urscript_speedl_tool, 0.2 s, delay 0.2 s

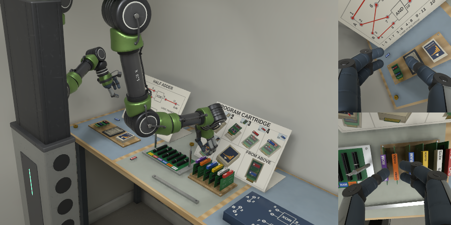R 209 811 1418, 18 97 16, 70 -1 -71, 16, tips 0 -17 146, 12 16 147, -12 16 147. L -243 681 1775, 36 75 56, 13 56 -82, 37, tips 0 28 146, 12 -26 147, -12 -26 147. Base. Camera 1754, 2 41 91, 100 -5 0

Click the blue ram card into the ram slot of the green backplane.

speedl(in_tool([0.000, 0.011, 0.017, -0.01, -0.06, -0.01]), a=5) # right
rq_move(222) # right
set_thumb([0.000, 0.000, 0.000]) # right
set_index([0.000, 0.000, 0.000]) # right
set_middle([0.000, 0.000, 0.000]) # right
speedl(in_tool([0.000, 0.000, 0.000, 0.00, 0.00, 0.00]), a=5) # left
rq_move(181) # left
set_thumb([0.000, 0.000, 0.000]) # left
set_index([0.000, 0.000, 0.000]) # left
set_middle([0.000, 0.000, 0.000]) # left
set_base([0.000, 0.000, 0.00])
